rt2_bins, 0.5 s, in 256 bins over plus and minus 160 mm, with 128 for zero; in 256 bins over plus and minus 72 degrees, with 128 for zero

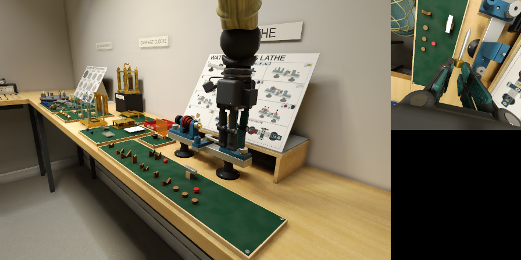R 761 -247 126, -1 0 -100, 100 -9 -1, 19. Base. Camera 312 -524 305, 72 63 -29, 67 -74 3

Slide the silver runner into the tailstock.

0 168 93 143 128 128 128 255 128 128 128
